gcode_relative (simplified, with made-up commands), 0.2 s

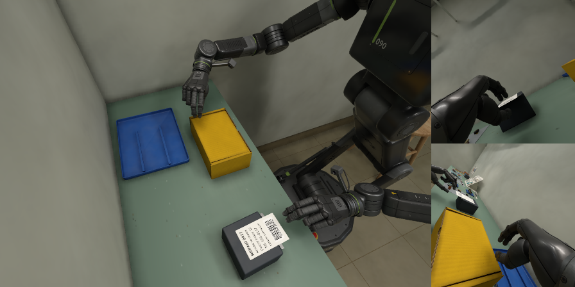R 573 -149 134, 24 48 -85, 38 76 53, 20, tips 15 29 124, 23 64 125, 6 64 125, -10 40 66, -22 39 60. L 421 252 82, 86 -4 -51, -51 -7 -86, 24, tips 15 -27 125, 24 -66 125, 6 -66 125, -10 -40 66, -21 -39 59. Base. Camera 675 425 676, -17 -61 -77, -96 27 0

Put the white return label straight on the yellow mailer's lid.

T1 G91 G1 X0.0 Y0.0 Z0.0 A0.0 B0.0 C0.0 S19.8
T2 G91 G1 X-0.4 Y4.7 Z-1.7 A-0.3 B-0.4 C0.1 S23.9
